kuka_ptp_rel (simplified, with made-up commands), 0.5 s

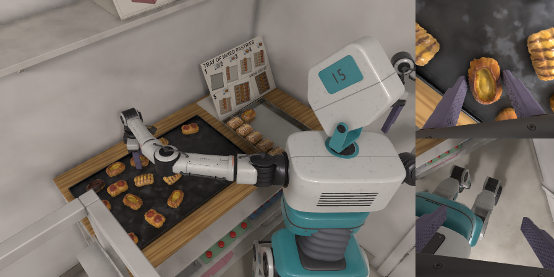R joints 148 52 -102 120 -32 97 -118, 240 -170 314, -14 13 -98, 15 -98 -16, 128. L joints 74 85 -80 55 -88 84 -118, 349 712 22, 1 0 -100, -100 -3 -1, 62. Torso joints 315. Base. Camera -651 423 1183, 70 -1 -72, -1 -100 0

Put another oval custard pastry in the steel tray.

L: PTP_REL {A1 -0.05, A2 -0.07, A3 -0.02, A4 -0.09, A5 0.02, A6 -0.03, A7 -0.04}
L: GRIP(46.5)
